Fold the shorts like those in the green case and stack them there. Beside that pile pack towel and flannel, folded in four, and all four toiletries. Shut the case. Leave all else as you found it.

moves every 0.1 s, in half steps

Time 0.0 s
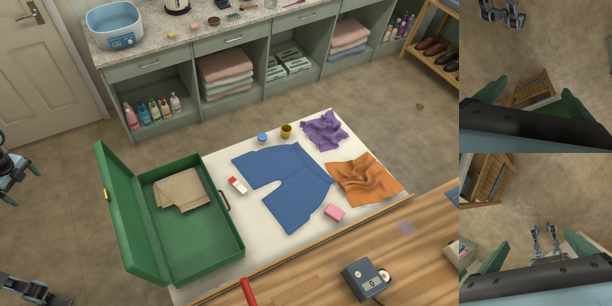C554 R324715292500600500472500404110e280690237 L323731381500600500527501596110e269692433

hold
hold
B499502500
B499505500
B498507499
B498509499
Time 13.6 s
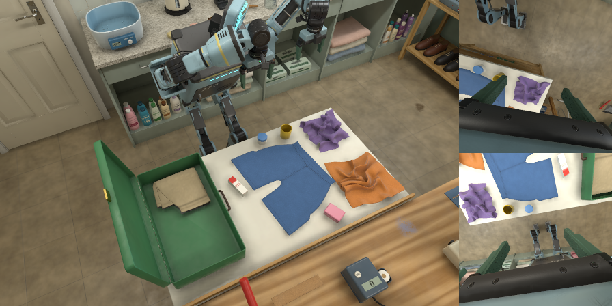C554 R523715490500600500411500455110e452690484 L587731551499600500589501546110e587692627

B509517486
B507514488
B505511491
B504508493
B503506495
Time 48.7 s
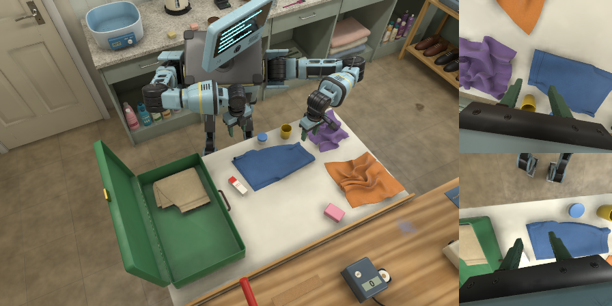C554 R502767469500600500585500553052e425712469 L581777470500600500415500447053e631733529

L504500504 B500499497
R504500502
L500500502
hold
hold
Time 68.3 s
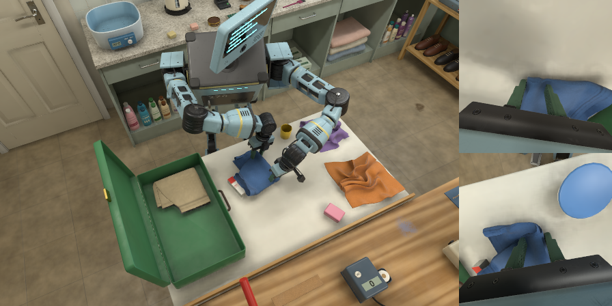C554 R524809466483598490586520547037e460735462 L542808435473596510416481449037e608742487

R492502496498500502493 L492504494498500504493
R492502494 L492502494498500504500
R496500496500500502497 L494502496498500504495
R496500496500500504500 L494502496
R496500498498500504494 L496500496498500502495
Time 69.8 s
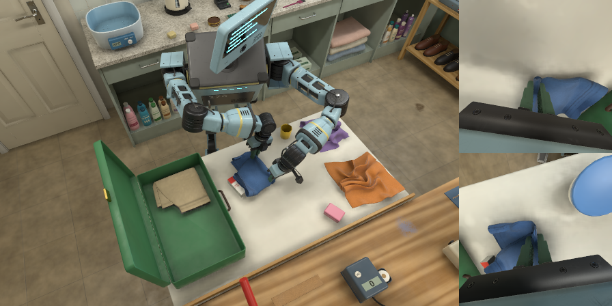C554 R521808464477597487584526547010e460733462 L538807433467594507417475450010e608743487

R498504500
hold
L502504500
hold
R498500500 L500500498
R492478496 L492478496
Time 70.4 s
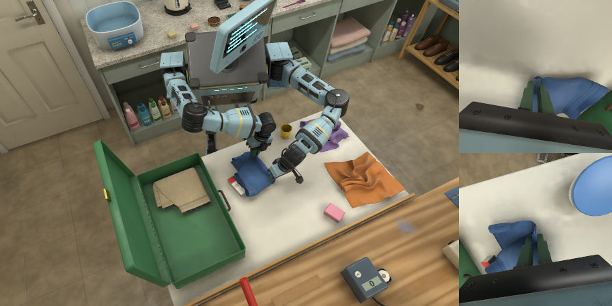C554 R521807463477597487584526547010e459733462 L538807433467594507417475450010e608743487

R484454492 L484452492
R482442490 L480440490
R482442490 L480442490
R482444490 L482446490
R482446488 L482446488
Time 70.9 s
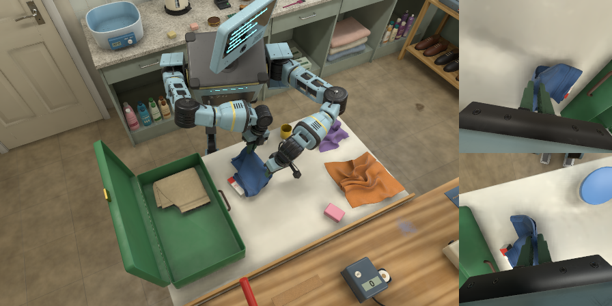C554 R516792461478597487585526547010e453726461 L533792431467594507417475450009e604737485

R482448490 L482446488
R482448490 L482448490
R484448490 L484450488e480472492
R484450488 L484450488e478468492
R482452486498498502500 L486450488e480478492
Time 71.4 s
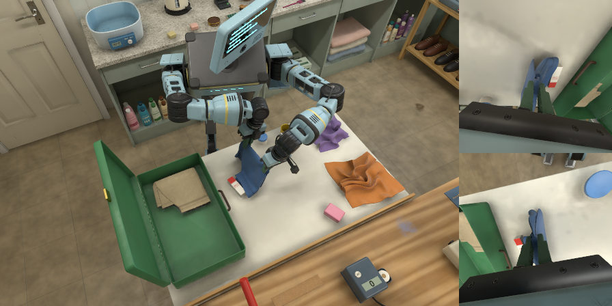C554 R512779458478597487585526547010e447718462 L529779428467594507417475450009e599730482

R482452484 L486450486500498502500e480482492
R482448480498496502500 L488448484500494504500e482480494
R482448478498492504500 L490448484500492504500e484480496
R482446474498488504500 L492446482498490504500e486478498
R482450472498486504500 L494450480498488506500e488478500
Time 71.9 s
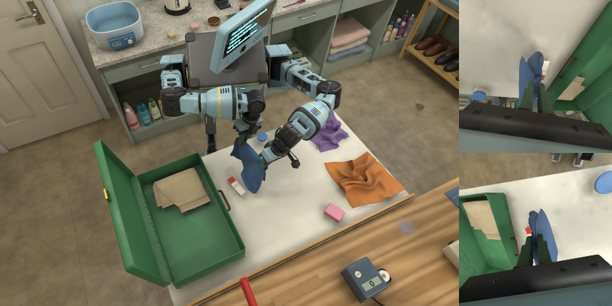C554 R506764451476596484580529553010e443712464 L526764423464593504422472444009e594725481

R482452470496486504500 L496452480498484506500
R482454470496486506500 L500452480498484506500
R484456468496484506500 L500456480498484506500
R486462466496482504500 L502462480498482506500
R486468464496482504500 L502468480496482506500
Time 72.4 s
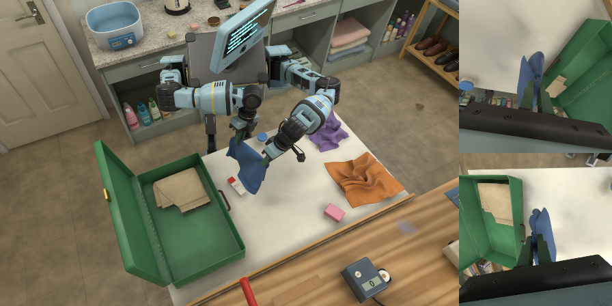C554 R502752443475594477570534563009e440707466 L526752417459591496433467433009e592720481

R486474464494482504500 L502472480496482506500
R488478464494482504500 L504478480496482504500
R490482464496482504500 L506482480496482504500
R492484462496480504500 L508484480496482504500
R492484458494476504500 L510484480494480504500
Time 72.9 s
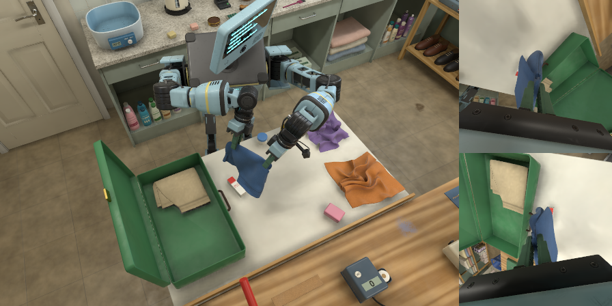C554 R499747433476592470558539572009e437706466 L527747412456589487445462425009e592717482

R492484456494474504500 L512484480494478504500
R494486452494474504500 L512486480492476504500
R496490450494474504500 L512490480492476504500
R498492448494472502500 L514492480492476502500
R500494446492470502500 L514492478492476502500
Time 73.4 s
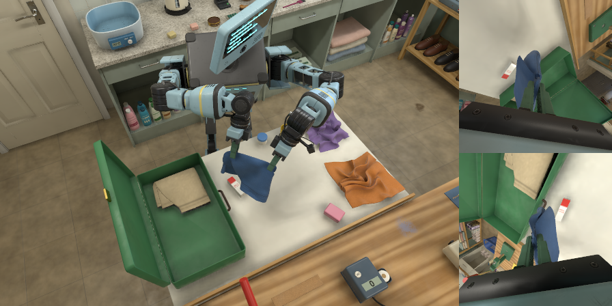C554 R498744420482590460537544582009e435707465 L530744407458586471464455418009e595716485

R502496448492472502500e490502498 L512494480492476502500
R502498468496482500500 L510498488
R500498488498494500500 L504500498498496500500
hold
R500500502
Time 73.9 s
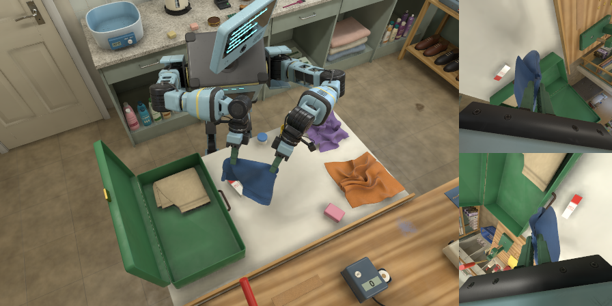C554 R498743413487588454525547585009e434707465 L532743404461585464474452416008e597715486

hold
hold
hold
hold
hold
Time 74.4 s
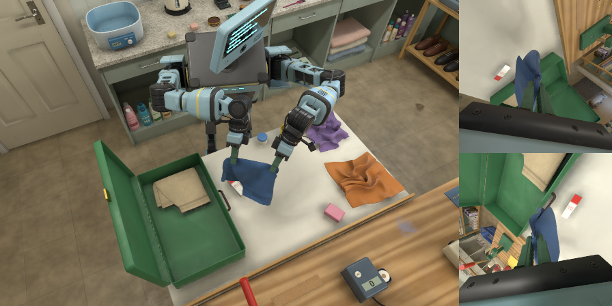C554 R498743413487588454525547584009e434707465 L532743404461585464474452416008e597715486

hold
hold
hold
hold
hold
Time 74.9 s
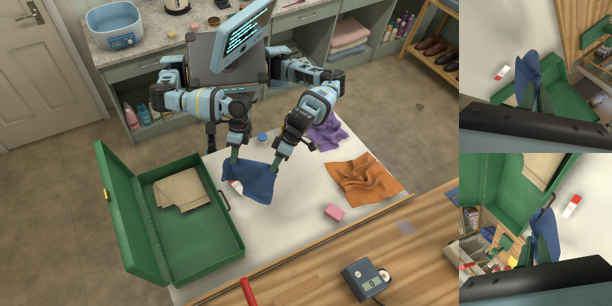C554 R498743413487588454525547584009e434707465 L532743404461585464474452416008e597715486

hold
hold
hold
hold
hold
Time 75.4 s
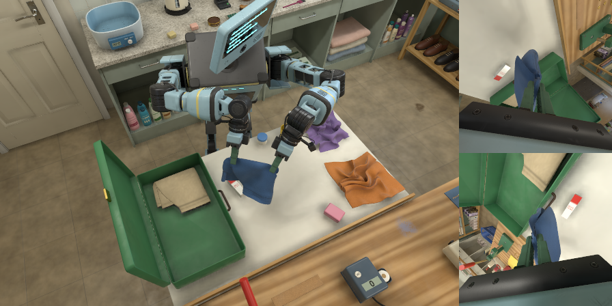C554 R498743413487588454525547584009e434707465 L532743404461585464474452416008e597715486

hold
hold
hold
hold
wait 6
B498496500
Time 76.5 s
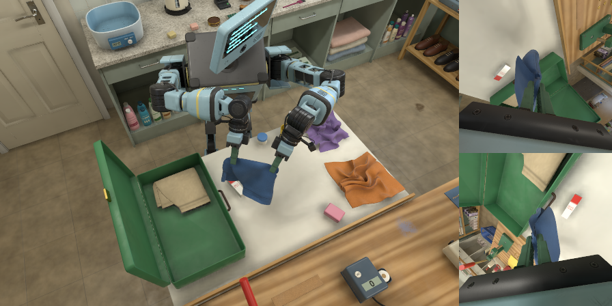C554 R498743413487588454525547584009e434707465 L532743404461585464474452416008e597715486

B494490501
B490483502
B486476503
B484471503
L498498500 B482468503
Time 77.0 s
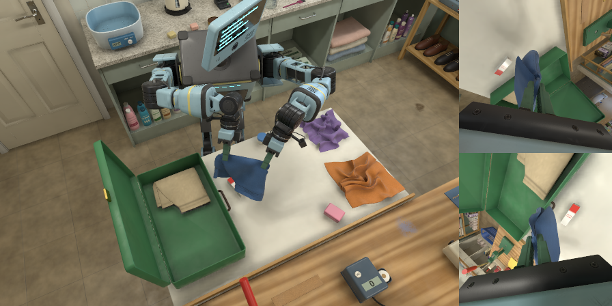C554 R489743418488588454524547585009e424707469 L522743409461585464474452416008e587715492

B481467503
B481467504
B481467504
B482469503
B484473502
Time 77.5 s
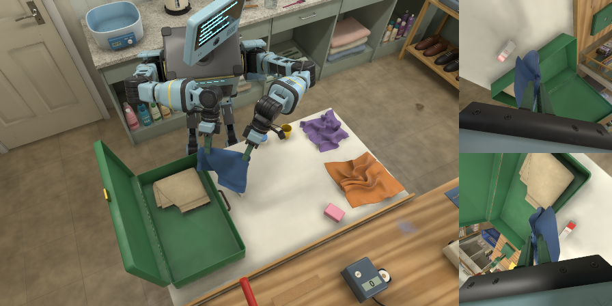C554 R471743426488588454523547585009e406707477 L505743418462585463475452416008e569715501

B488478502
B491484502
B495491501
hold
hold
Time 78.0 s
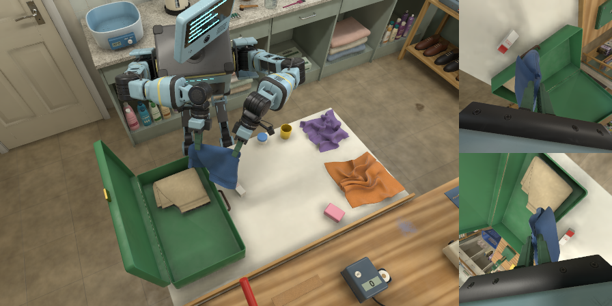C554 R464743430489588454523547585009e399707480 L498743422462585463476452416008e561714505

hold
L500500500
hold
hold
R492500482500494500500 L494500490498494500500
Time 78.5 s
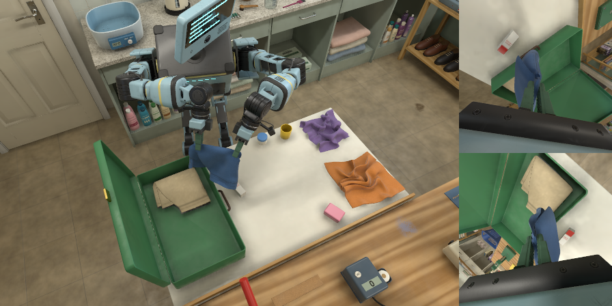C554 R464743430489588454523547585009e399707480 L498743422462585463476452416008e561715505

R478500456500484500500 L482500474498486498500
R468502438498478500500 L472500464496480498500
R467502434498476500500 L468500462496478498500
R469502436498476500500 L470500464496480498500
R471500436496476500500 L472500466496480498500
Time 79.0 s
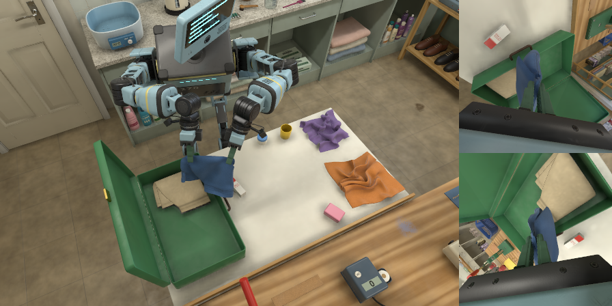C554 R457744415497588452506548588009e393711478 L491743413470584455489450414008e551712501

R470502438496476500500 L470502466496480498500
R468502438496476498500 L466502466494480498500
R467504436496476498500 L462504466494480498500
R465508434496474500500 L458506464496478496500
R465514432496474500500 L456514464496476496500
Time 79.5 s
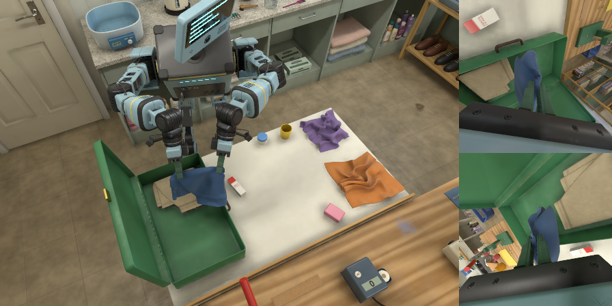C554 R448745397509586450486550585009e388717475 L482745404481583447504447415008e536711495

R465520432496474498500 L456520464494476496500
R468522442496476498500 L460524468496480496500
R476524456496480500500 L468524476496486496500
R488528472496488500500 L482528486498490498500
R496530486498494500500 L492530494498496498500
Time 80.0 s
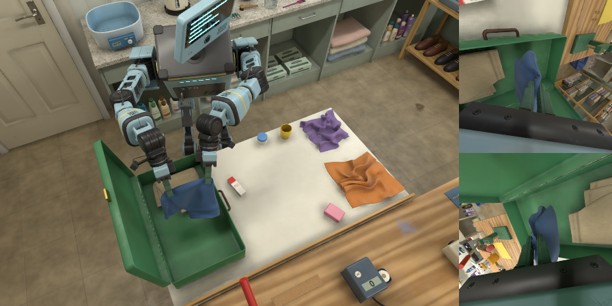C554 R441751384519585451471553580008e389724473 L473750397493581442516444419008e520714492

R498534492500496500500 L498534498
R498538496500496500500 L498540498500500498500
R500542498 L500542498
R500540498 L498540500500500498500
R496536506 L496536508500502498500
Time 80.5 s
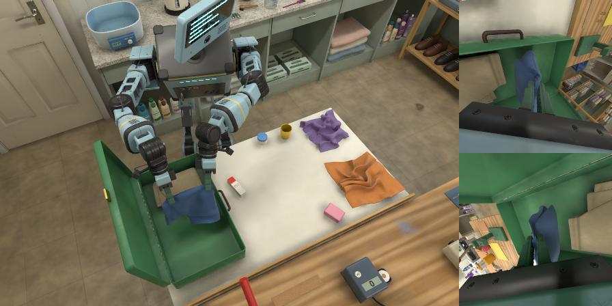C554 R440762382521585451468553579008e387729472 L472762396495581442516443419008e521718490

R490532518502500500500 L490534520
R486530530504500502500 L486530530502502500500
R482530540506500502500 L482528540506502500500
R480530542506500502500 L480528540506502502500e508488504
R482528538506498502500 L482528536506502502500
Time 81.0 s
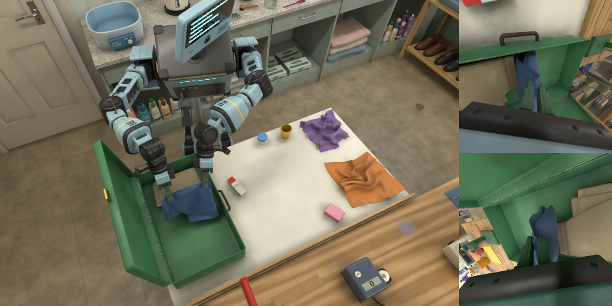C554 R437771390519587454468550580008e375732473 L468770404494583445514446417008e525717491

R488520526 L488520526
hold
R500502502502500500500 L500502502
R500500500 L500500500
hold
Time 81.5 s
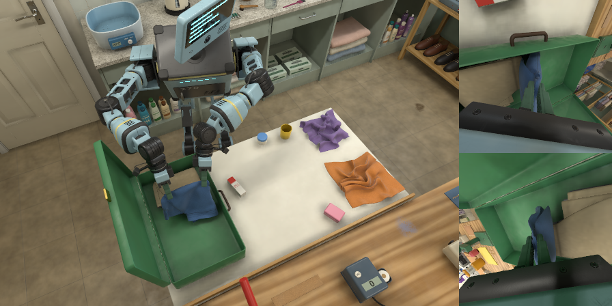C554 R435774394519588456467548581008e372733473 L466773407493584446514448416008e525716491

hold
hold
R498498500 L498498500
hold
hold
hold
L500500500
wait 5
R494510514502500502500 L494512514504500502500
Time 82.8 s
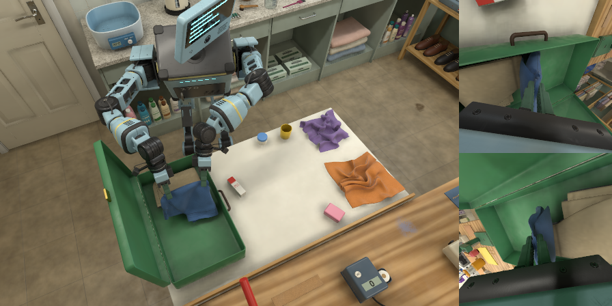C554 R435773394519588456467548581008e371733473 L466773407493584446514448416008e525716491

R488522526506500504500 L486524526506502502500
R484528532508500504500 L484528532508502502500
R486528532508500504500e478500506 L486526532508502502500
R486528530510500504500 L486526530508502504500
R486524530510500504500 L486526530508502504500
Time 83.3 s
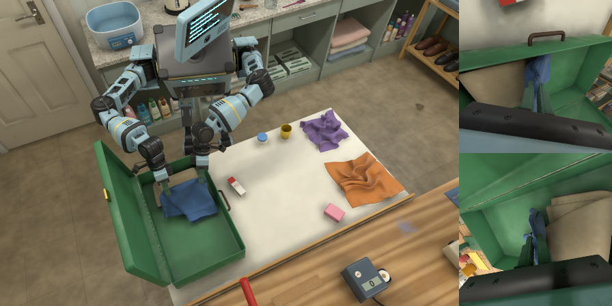C554 R431780401516591462465542584008e366734475 L462780415490587452514454412008e527717491

R484526530510500504500 L486526530510502502500
R486526530508500504500 L484524530510502502500
R486526530508500504500 L484524530508502504500
R486524530510500504500 L486524530508502504500
R486522530510500504500 L486524528508502504500
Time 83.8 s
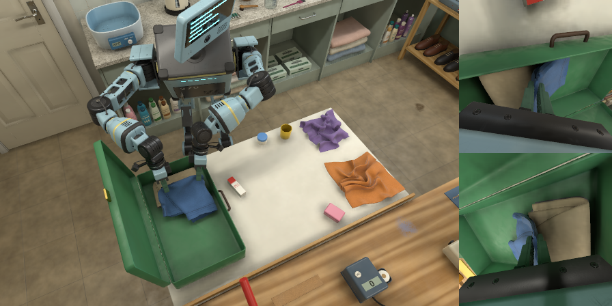C554 R427787410513594470464533587008e361736476 L459787423487591460513461409008e527719490

R486522530510500504500 L486524530510502504500
R486524530510500504500 L486522530510502504500
R488524530510500504500 L486522530508502502500
R488522528510500504500 L486522528508502504500
R486522528510500504500 L486522528510502504500
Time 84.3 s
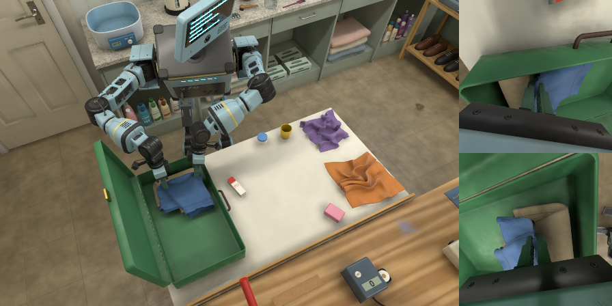C554 R424793417510597477463525590008e358738477 L455792431484593466513468406008e528722489

R486522530510500504500 L486522528510502504500
R488520526510500504500 L486520526510502504500
R492512516 L492512516
hold
L500502502
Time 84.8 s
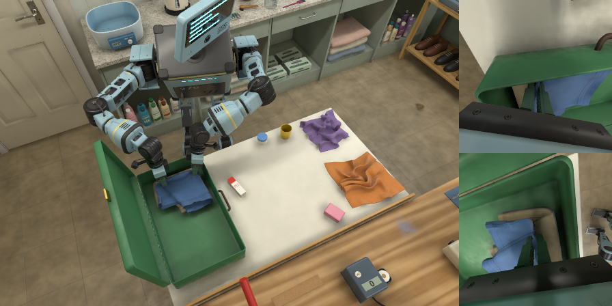C554 R421797423507598484463518591008e356739478 L452797437481594473513475404007e528724489

hold
hold
R498502504502500502500 L498502504504500500500
R496504508504500502500 L496504508504500502500
R494506510506500502500 L494506510504500502500
R494506510504500502510 L494504510504500502504
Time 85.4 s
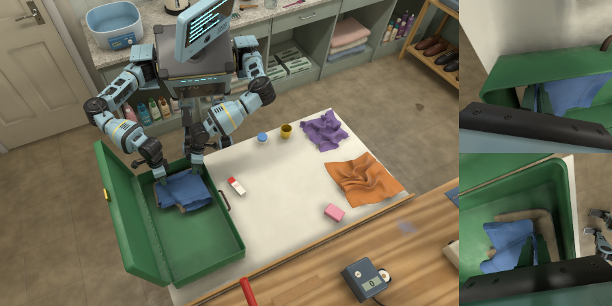C554 R420798424506599486462515591009e356739478 L452797438480595475513477403007e528725489

R496504506502500502503 L494504506504500502500
R498502502502500500508 L498502502502500500511
R500500500502500500500 L500500500502500500500
R500500500502500500516 L500500500502500500512
R500500500502500500500 L500500500
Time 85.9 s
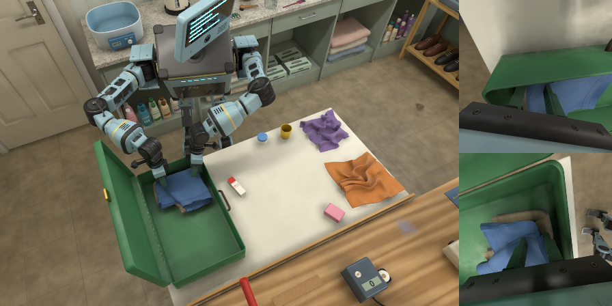C554 R420798425505599488462513592034e356740478 L451798439480595478513480403034e528725488

R500498500502500502500 L500498500502500502500
R498490504504500502500 L498490502
R498480506504500502500 L498482506504500502500
R498476506504500502500 L498476508504500502500
R498474506e502482500 L498474506504500502500
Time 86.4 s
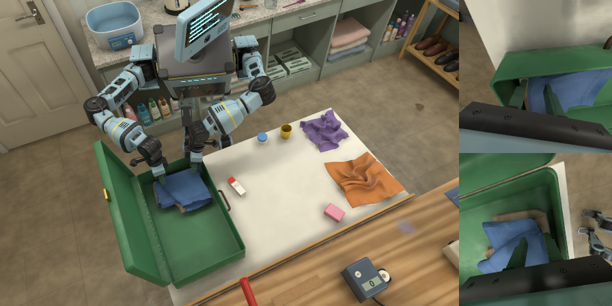C554 R419794426504600491462509592034e357738478 L451794440478596480514483402034e529725489

R498468502502500500500e502478502 L498468502e500482506
R498460500 L500460498e498478506
R502454498 L500452496
R504456498 L504456498
R510448492498500500500 L512446492498500500500
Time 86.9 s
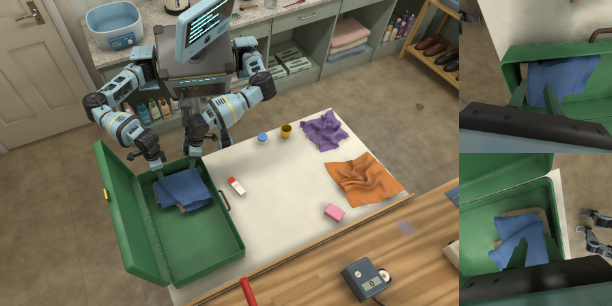C554 R420783426504600492462509592034e357733479 L451782439478596481514483402034e529720490

R520438486494500498500 L520440486494500498500
R526434484492500498500 L524436484494500496500
R524436482492500498500 L524434484494500496500
R524436482494500496500 L524434482492500496500
R522440484494500496500 L522440484492500498500
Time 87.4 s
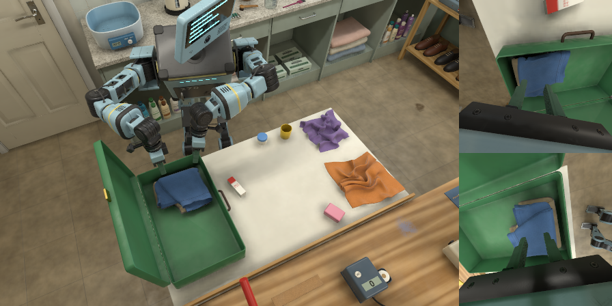C554 R426767422506599486463515592034e364725478 L457767435481595475513477403034e531712494

R514464490 L514464490
hold
L500500500
hold
hold
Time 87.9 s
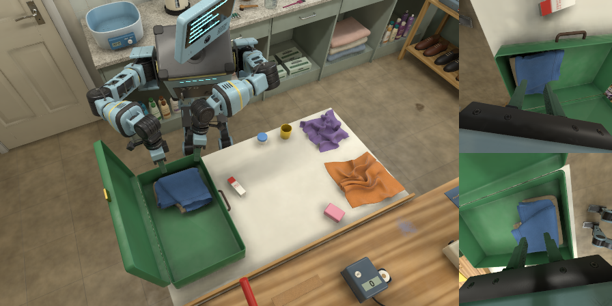C554 R427762420507599484463517591034e366723477 L459762434481594473513476404034e532710495

hold
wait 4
B501503502
B503507505
B504512507
B506516509
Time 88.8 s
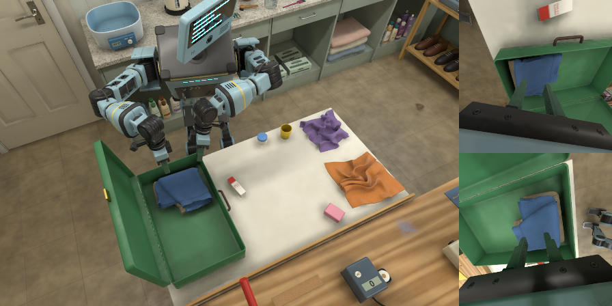C554 R432762419507599484462517591034e370723476 L463762434481594473514476404034e536710495

B507519511
B508522513
B509526514
R502500502 B510529516
B511531518
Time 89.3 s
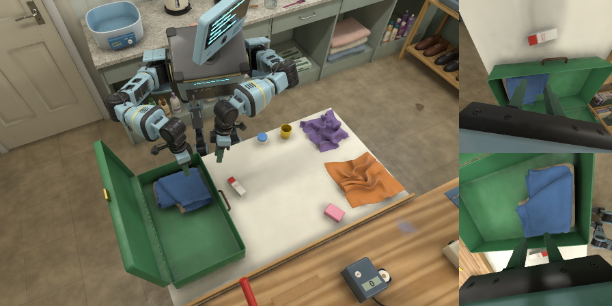C554 R453762416508599485457517589034e388723469 L484762432482594472519476405034e554710497

B512534519
B513536520
B513537521
B513537522
B514538522
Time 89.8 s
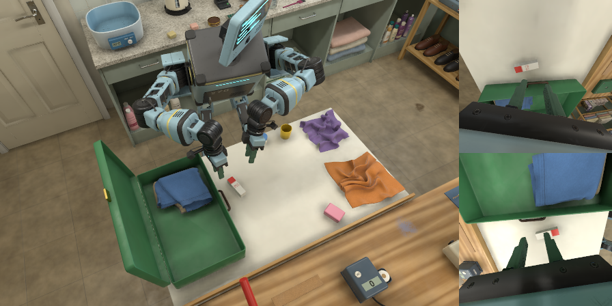C554 R487762412509599485450517585034e418723460 L516762430485594471526476407034e580710501

B514538522
B514538521
B513538521
B513537521
B512535520
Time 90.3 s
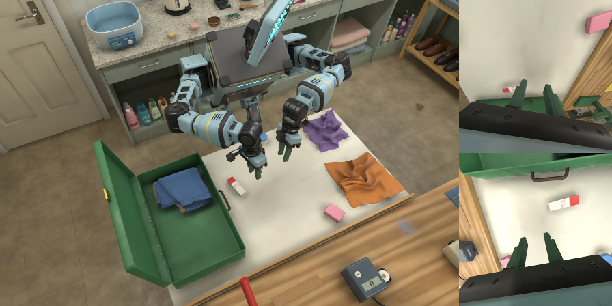C554 R518762411510599486444517581034e449723453 L546762431487594470533476409034e608710507

B512533519
B511530517
B510528516
B509525514
B508522513
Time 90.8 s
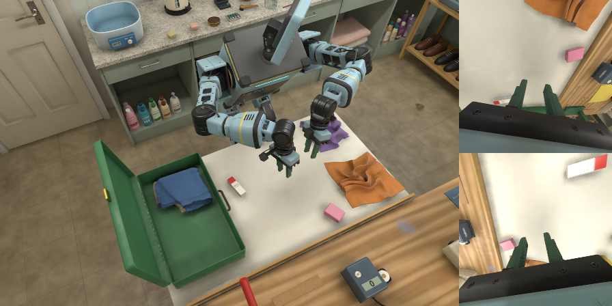C554 R549762413511599487439517577034e474723450 L576762435489594469540476411034e629710514

B507518511
B505515508
B504511506
L498500500 B503507504
hold
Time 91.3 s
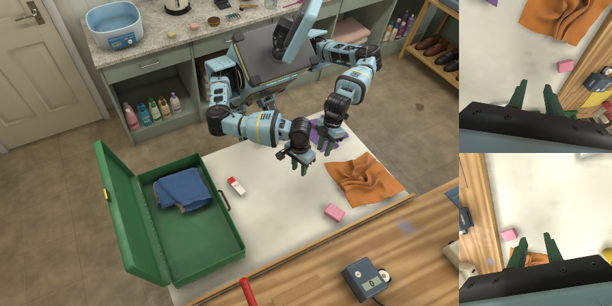C554 R562762414511599487436517575034e486723449 L588762437490594469542476413034e639710517

hold
hold
hold
hold
R504500502502502502503 L512502506502514498500
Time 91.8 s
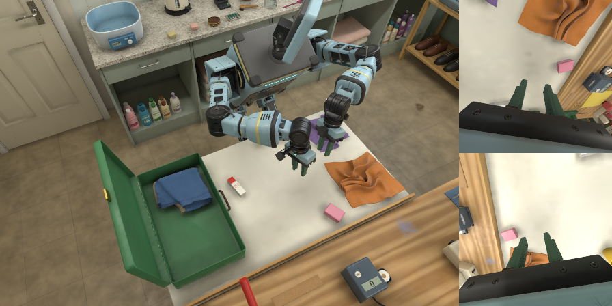C554 R562762414511599487436517575034e486723449 L588762437490594469542476413034e639710517

R504502506 L522502514502526494503
R506502508504502502500 L528502516502530494500
R506500506504502504500 L528502516504532494500
R506500506504502504500 L528502516504532492500
R506502506504502502504 L528502516504532492500
